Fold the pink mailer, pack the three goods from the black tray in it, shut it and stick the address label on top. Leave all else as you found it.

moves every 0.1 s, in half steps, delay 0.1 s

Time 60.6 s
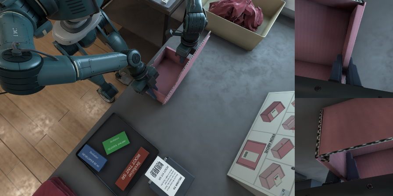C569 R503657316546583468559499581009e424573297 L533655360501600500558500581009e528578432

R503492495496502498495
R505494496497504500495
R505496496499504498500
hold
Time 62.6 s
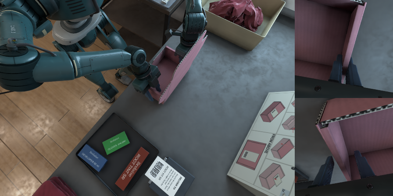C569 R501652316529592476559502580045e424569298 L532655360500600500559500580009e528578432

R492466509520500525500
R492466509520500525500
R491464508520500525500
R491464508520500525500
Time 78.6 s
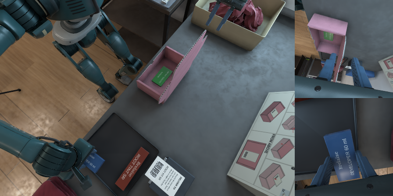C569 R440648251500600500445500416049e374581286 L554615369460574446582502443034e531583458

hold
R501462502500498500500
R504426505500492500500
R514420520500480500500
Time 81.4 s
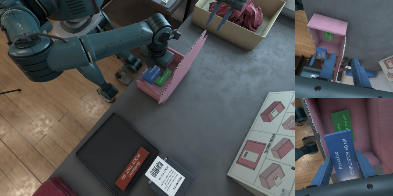C569 R504637339499600500581501441049e439572308 L554615369460574446582502443034e531583458

R530568527
R516572510
R506564501
R503550497
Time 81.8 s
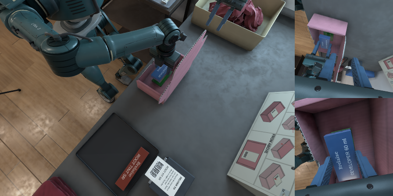C569 R510649345500600500581500441049e443579311 L554615369460574446582502443034e531583458

R502538499500500500513
R500520497
hold
R500500500
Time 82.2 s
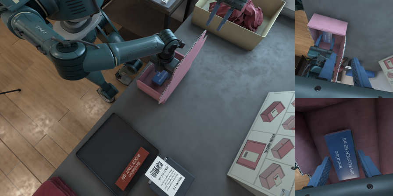C569 R510657344500600500581500441062e445583311 L554615369460574446582502443034e531583458

R498492501
R497452503
R493410498
R478402482e469438481
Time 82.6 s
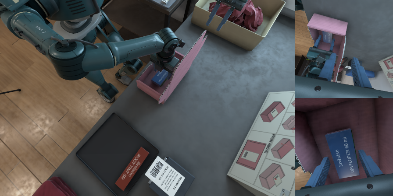C569 R510650344500600500581500441062e443578311 L554615369460574446582503443034e531583458

R459416464e452446467
R442448439
R432478424
R428492417
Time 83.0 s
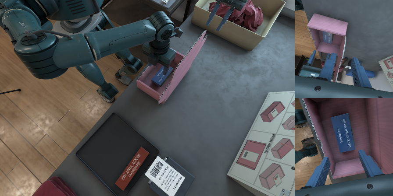C569 R500635334501600500581500441062e430570301 L554615369460574446582502443034e531583458

R426496414
R433498410
R444500404
R463502399e442506478
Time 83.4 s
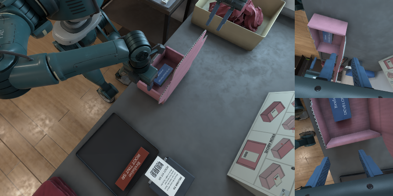C569 R487634318501600500581500441062e415571293 L554615369460574446582502443034e531583458

R477504394e463504487
R489504390
R495506390
R498506388
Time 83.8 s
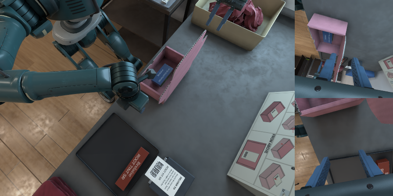C569 R481635295500600501581500441062e406573289 L554615369460574446582502443034e531583458

R498504388498498501500
R499504389
R500504391
R499506392
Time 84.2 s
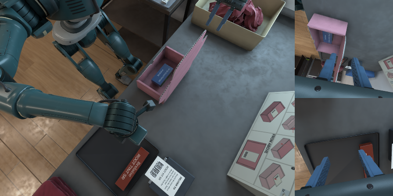C569 R480636270500600501581501442062e407577288 L554615369460574446582502443034e531583459

R500510396
R501530416
R501554439
R502550462
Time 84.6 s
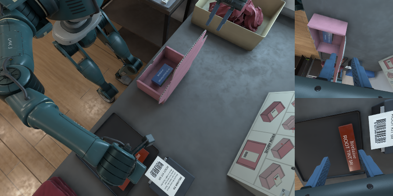C569 R480639248500600501581501442062e418582292 L554615369460574446582502443034e531583459

R503526485
hold
hold
hold
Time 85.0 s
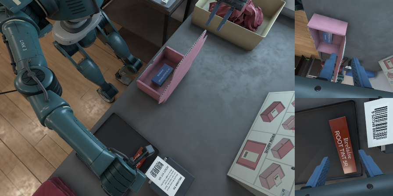C569 R480646244500600500581500442062e425588295 L554615369460574446582502443034e531583458

hold
R504536499500500500496
R506568498
R504570499
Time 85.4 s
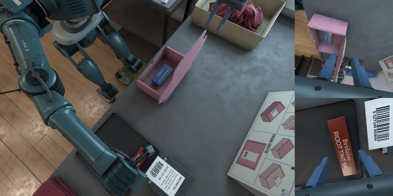C569 R480651244500600500581500442058e426589295 L554615369460574446582502443034e531583458

R502544499
R500522500
hold
hold
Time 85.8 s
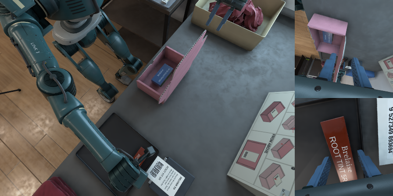C569 R481660243500600500581500442058e430596299 L554615369460574446582502443034e531583458

R500500500500500500496
hold
hold
R500500500500500500496
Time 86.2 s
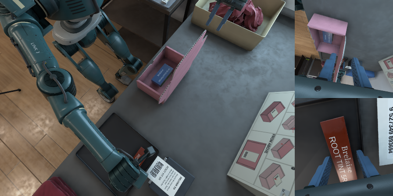C569 R481660243500600500581500442054e430596299 L554615369460574446582502443034e531583458

hold
R500500500500500500496
hold
R500500500500500500496
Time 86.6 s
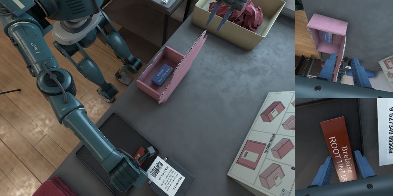C569 R481660243500600500581500442046e430596299 L554615369460574446582502443034e531583458

hold
R500500500500500500496
hold
R500500500500500500496
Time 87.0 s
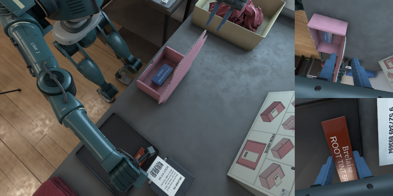C569 R481660243500600500581500442039e430596299 L554615369460574446582502443034e531583458

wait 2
R500492500
R500456500
R500424500
R500440500
R500478500
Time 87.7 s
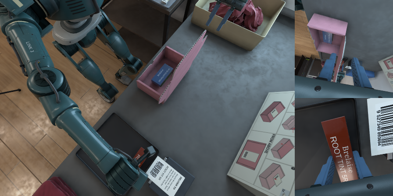C569 R481651243500600500581500442039e428591296 L554615369460574446582502443034e531583458

hold
hold
R500456503
R499418506
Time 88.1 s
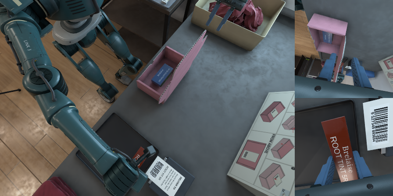C569 R481648243500600500581500442039e428590296 L554615369460574446582502443034e531583458

R499422521
R499456543
R497472549
R496480568e442470480
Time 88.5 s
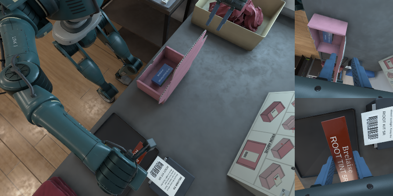C569 R481633249500600500581500442039e417579291 L554615369460574446582502443034e531583458

R497492591e442472483
R496504602e450480487
R496506605
R496506605
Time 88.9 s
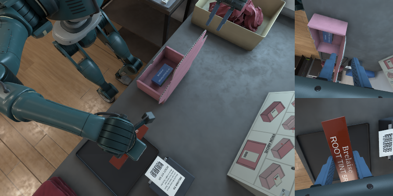C569 R480632269500600500581500442039e406574288 L554615369460574446582502443034e531583458

R499504605
R499506605
R497506603502502499500
R505506603
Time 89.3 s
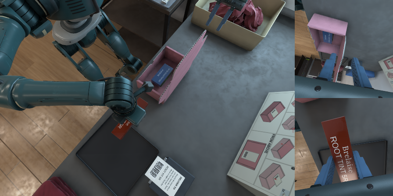C569 R479633289500600500581500442039e403573288 L554615369460574446582502443034e531583458

R515504602e530486511
R532504598e549484519
R547504594
R557504585
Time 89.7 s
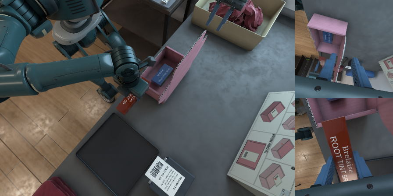C569 R482634311500600500581500441039e409571290 L554615369460574446582502443034e531583458

R565502581
R569502580
R568502579
R566512573
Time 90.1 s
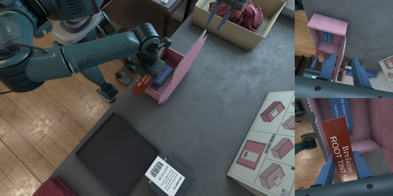C569 R497635331500600500581500441039e431571302 L554615369460574446582502443034e531583458

R563528570e571514558
R548550549e553520545
R528568524e533534524
R511566504
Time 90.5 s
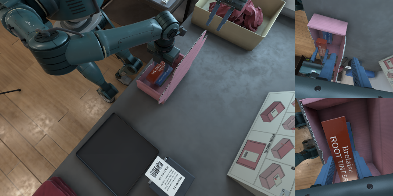C569 R508641344500600500581500441039e442574310 L554615369460574446582502443034e531583458

R505552496500500500513
R503530497
R500512500
hold
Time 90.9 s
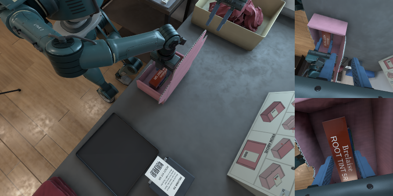C569 R510652344500600500581501441050e444580312 L554615369460574446582502443034e531583458

hold
R500476500
R497444503
R495424504
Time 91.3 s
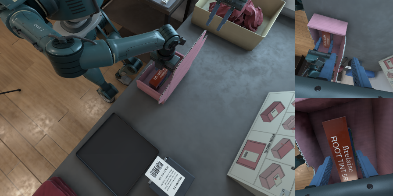C569 R510649344500600500581500441052e443577311 L554615369460574446582502443034e531583458

R493422504
R494446502500500500500
R498476501
hold
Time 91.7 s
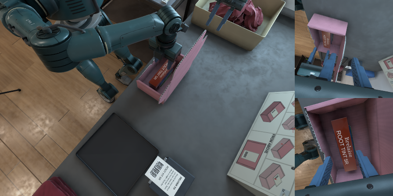C569 R509636345500600500581500441052e442572311 L554615369460574446582502443034e531583458

hold
R477474469503500497482
R455448439509500495500
R453438422511498494500
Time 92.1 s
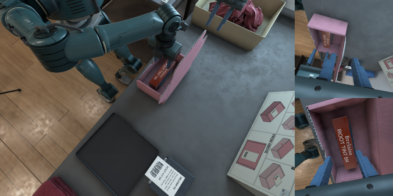C569 R507634343501600501581500441047e439571309 L555615369460574446582502443034e531583459

R461442415509498495500
R474444412510498497500
R480446407510498497500e450490474 L497504497
R486450405509500495500 L485524482500502500500
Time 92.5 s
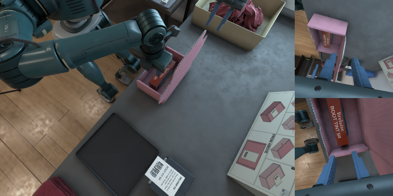C569 R499620324505599509582501442034e424568298 L554615369460574446582502443034e531583459

R497454406509500495500 L475548466500504500500
R529466413509500495500 L470560457
R558486429509498495500 L471556459
R547516466 L481534477e501506489
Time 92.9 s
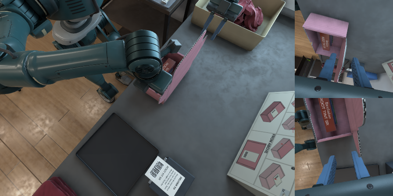C569 R499611304509598516582502443034e420568296 L549623363459574447581502441034e532586456

R523544496500500500500 L494512492
R509556511
R505554512
R504534507
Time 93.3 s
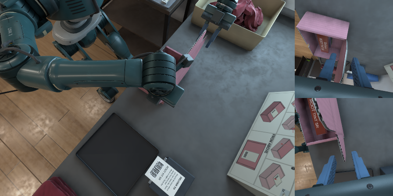C569 R506617301510598519582503443034e426572298 L547627360459574447581502441034e532587454

hold
hold
R500500500500500500466 L500500500500500500466
hold
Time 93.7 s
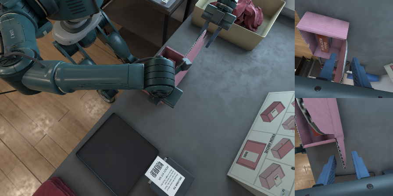C569 R506622302510598518582502443034e426574297 L547627360459574447581502441034e532587454

hold
hold
hold
hold
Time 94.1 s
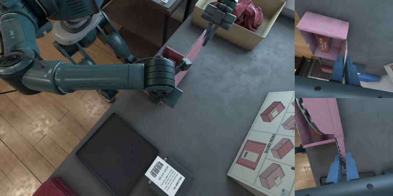C569 R506622302510598518582503443005e426574297 L547627360459574447581502441003e532587454

hold
hold
R498500501500502500500 L498500501500498500500
R495500504499514498500 L495500504502486499500
R491500508499528498500 L491502508500472497500
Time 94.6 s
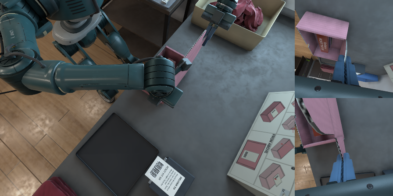C569 R506622302510598518582503443001e426574297 L547627360460574446581502442002e532587455

R489500512497536497500 L486502509500466497500
R489500512497536497500 L486502509500464497500
R489500512499536498500e475484492 L487502506500464497500
R490500513500536497500e479482494 L487502506500466497500
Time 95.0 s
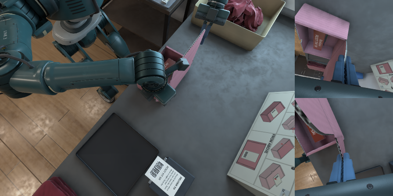C569 R504622304516598513564499423002e419571294 L544627362477574437594500466002e530585468

R492500512500536497500 L485504504499466498500
R493502514500536497500 L485504504499464498500
R493500514500536497500 L484504503499464498500
R493500514500536497500 L486504501499466498500e493470511
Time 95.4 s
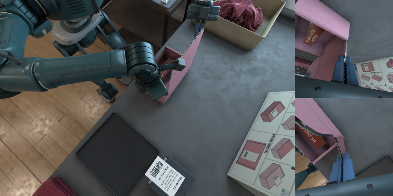C569 R502622306521598508544498410002e416569293 L541627362494573432599498489002e529583473

R494500515500536497500 L486504501500466500500e496472501
R496500514500536497500 L484504500500466500500
R496500514500536497500 L484504500500466500500
R496500514500536497500 L485506497500466500500
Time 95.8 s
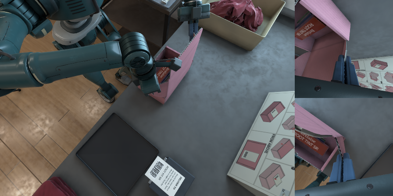C569 R501622310524597501519496402002e413567293 L538628363513572431599496515002e528578475

R499502514500536497500 L485506497499466498500
R499502514499534496500 L485506497499466498500
R496502517499534493500 L485508497495466497500
R495504519497534490500 L485510497492468494500
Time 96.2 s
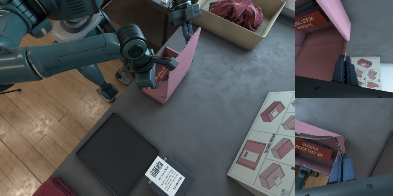C569 R500623313527596494492496400002e413564294 L535628362531569435592496540002e529577472

R495506519495534488500e498480507 L485510497492468494500e508508460
R495506519497532487500e499480508 L483512496492468494500e509508451
R497506518497532487500 L483512496489468493500e508510447
R498506517498532486500 L483512496489470493500e506516441
